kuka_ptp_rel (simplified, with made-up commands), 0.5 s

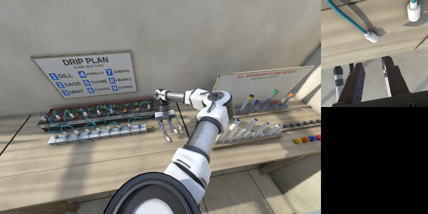R joints 49 95 -118 87 -56 109 -151, 606 -109 64, -80 -4 -60, 5 -100 0, 32. Torso joints 666. Base. Head -9 46. Camera 250 -12 658, 68 -11 -72, -15 -99 0

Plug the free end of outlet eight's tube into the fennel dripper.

PTP_REL {A1 -0.04, A2 -0.56, A3 -0.44, A4 0.42, A5 -0.92, A6 0.03, A7 -0.56}
